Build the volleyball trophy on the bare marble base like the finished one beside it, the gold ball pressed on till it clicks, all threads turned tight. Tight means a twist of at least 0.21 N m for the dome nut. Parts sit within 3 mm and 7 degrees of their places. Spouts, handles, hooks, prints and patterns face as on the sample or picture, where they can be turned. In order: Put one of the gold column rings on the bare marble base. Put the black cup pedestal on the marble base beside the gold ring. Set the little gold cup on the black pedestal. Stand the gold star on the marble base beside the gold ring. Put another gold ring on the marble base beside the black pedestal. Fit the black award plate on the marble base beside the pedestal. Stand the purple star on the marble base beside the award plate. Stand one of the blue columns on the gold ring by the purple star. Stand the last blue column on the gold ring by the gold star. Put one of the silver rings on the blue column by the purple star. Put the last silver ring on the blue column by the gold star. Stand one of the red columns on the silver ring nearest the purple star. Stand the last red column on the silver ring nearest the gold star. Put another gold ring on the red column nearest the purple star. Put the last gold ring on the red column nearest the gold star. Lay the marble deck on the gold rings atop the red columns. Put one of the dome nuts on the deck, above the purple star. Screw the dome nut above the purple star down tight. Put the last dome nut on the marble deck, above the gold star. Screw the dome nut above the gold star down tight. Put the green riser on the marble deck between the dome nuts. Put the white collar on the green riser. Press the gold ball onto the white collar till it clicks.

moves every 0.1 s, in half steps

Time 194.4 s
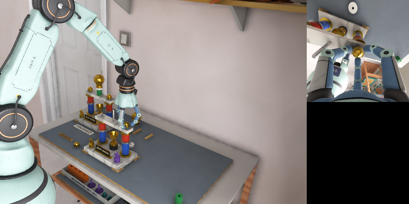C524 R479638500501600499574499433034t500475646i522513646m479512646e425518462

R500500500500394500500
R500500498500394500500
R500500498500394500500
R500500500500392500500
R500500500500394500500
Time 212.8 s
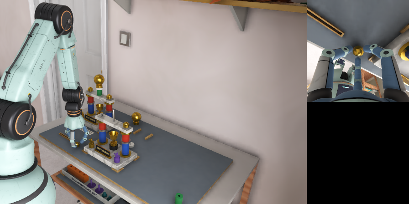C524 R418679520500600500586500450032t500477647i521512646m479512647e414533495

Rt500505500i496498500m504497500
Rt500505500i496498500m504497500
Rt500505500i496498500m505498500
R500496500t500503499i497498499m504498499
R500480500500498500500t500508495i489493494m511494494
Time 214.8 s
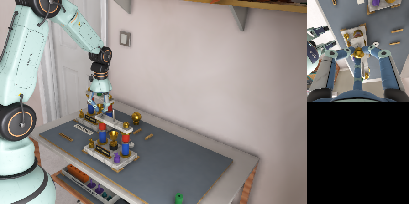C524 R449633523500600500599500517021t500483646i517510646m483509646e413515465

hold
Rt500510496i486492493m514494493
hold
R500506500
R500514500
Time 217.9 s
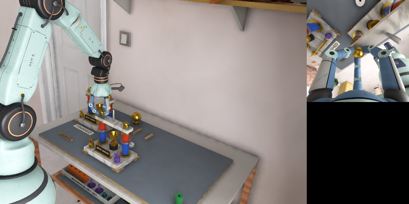C524 R449638524501600500468501405020t500482646i518509646m484508645e415517468

R499500496500484502500t500499500i501500500m499500500
R501500496500482502500t500497500i503501500m498502500
R500500498498476500500t500496500i504502500m497503500
R500500500498446500500
R500500500500412500500i501501500
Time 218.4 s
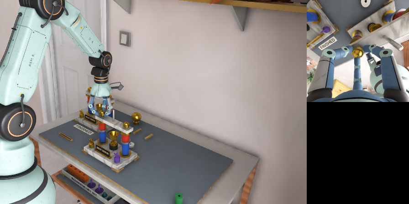C524 R449637523500600499495499400030t500477647i521511646m481509646e415517468

R500500500500400500500t500498500i500501500m498502500
R500498500500396500500
R500498500500396500500m498502501
R502500500500396500500i501501501m499502501
R500502500500396500500
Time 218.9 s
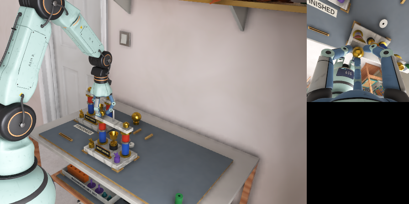C524 R449637523501600500579499439033t500475647i522512646m478512646e415517468

R500500500500396500500
R500500500500394500500
R500500500500396500500
R500500500500396500500
R500500500500396500500
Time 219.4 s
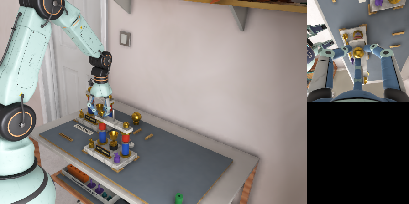C524 R449637523501600500595499531034t500475647i522513647m478513647e415517468

R500500500500394500500
R500500500498398500500
R500500500498396500500
R500500500500396500500
R500500500500396500500
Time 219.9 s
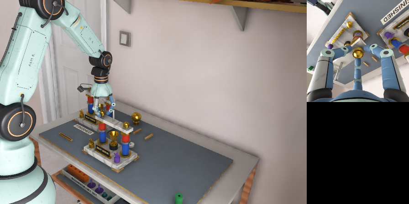C524 R449637523500600500535500594034t500475647i522513647m478513647e415517468

R500500500500398500500
R500500500500398500500
R500500500500396500500
R500500500500394500500
R500500500500396498500
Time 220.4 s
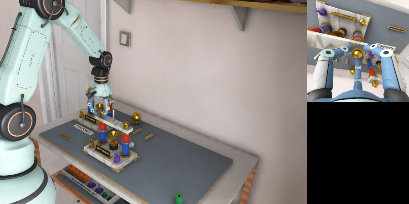C524 R449637523500600500442500581034t500475647i522513647m478513647e415517468

R500500500500398498500
R500500500498402500500t500505500i495497500m504497500
R500500500498434500500
R500500502500470500500t500505500i495497500m505497500
R500500500500490500500t500504499i495497498m505497498
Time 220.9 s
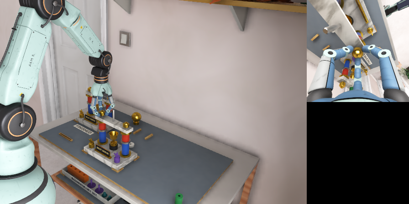C524 R449637523501600500401501515026t500479647i518510647m481510647e415517468

R500500500500502500500t500509495i488494493m512494493
R500500500500542500500t500514492i483490489m518490489
R500500500500586500500t500514493m518490490
R500498500502606500500t500515493i482490489m519490489
R499498498502608500500t500517492i478488487m522488487
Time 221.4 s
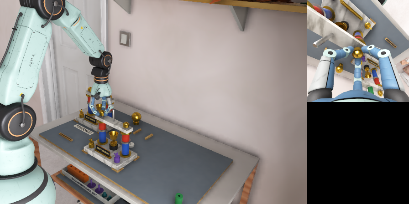C524 R450638523500600500421500561022t500481645i517508645m483509646e415517468

R499498498500608500500t500520490i475487484m524486484
R498498500500610500500t500522488i473485481m527485481
R498498500500608500500
R498498500500608502500
R498498500500608502500
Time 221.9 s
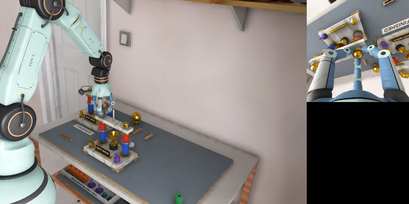C524 R450638523500600500511500599021t500482645i516509645m483509645e415517468

R498496500500608500500
R498496500500610500500
R500498500502608500500
R500496500502608500500
R498496500500606500500
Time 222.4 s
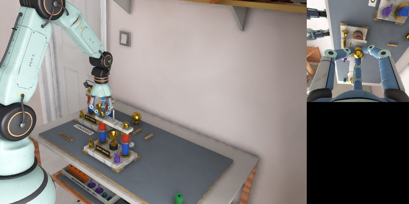C524 R450638523500600500586500551021t500482645i516509645m484509645e415517468

R500498500500608500500
R500496500500610500500
R500496500500608500500
R500496500500608500500
R500496500500608500500
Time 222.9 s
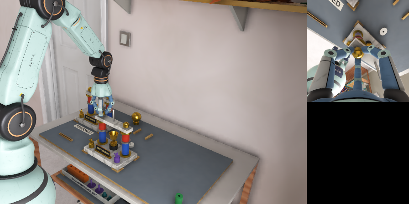C524 R449638523500600500584500445021t500482645i516509645m484509645e415517468

R500496500500608500500
R500496500500608500500
R500496500500608500500
R500496500500608500500
R500496498500600500500
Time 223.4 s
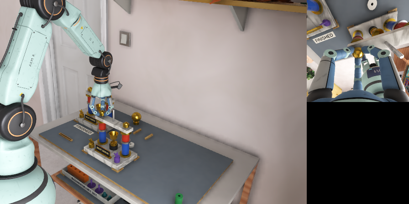C524 R449638523500600500496500400021t500482645i516509645m484509645e415517468

R500496498500560500500
R500496498500522500500
hold
Rt500519490i476487484m524487484
R498496500500498500500t500515492i480489488m520489488
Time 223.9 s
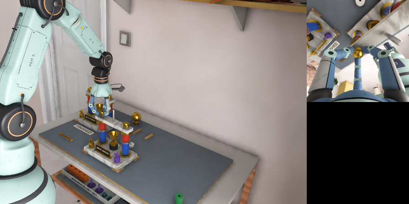C524 R449638523500600500469500405021t500482645i516509645m484509645e415517468

R499496498500492500500t500505498i493496497m507496497
R500498498500486500500t500499500i501500500m499500500
R500498500500482500500t500497500i503501500m498502500
R500500500500476500500i503501500m498502500
R500500500500446500500
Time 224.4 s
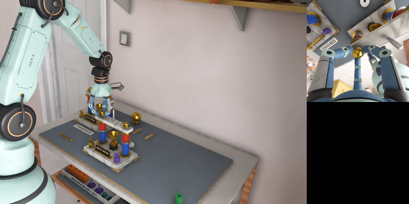C524 R449638523500600500488500401028t500478646i519510646m481511646e415517468

R500500500500414500500
R500500500500398500500t500499500i501501500m499501500
R500500500500398498500
R500500500500398498500t500499500i501501500m499501500
R500500500500398500500t500498500i501501500m499501500
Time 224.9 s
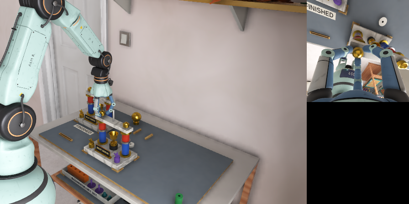C524 R449638523501600500573499432031t500477646i521511646m479512646e415517468

R500500500500396500500t500498501
R500500500498394500500i501501501m499501501
R500500500498394500500
R500500500500396500500
R500500500500398500500
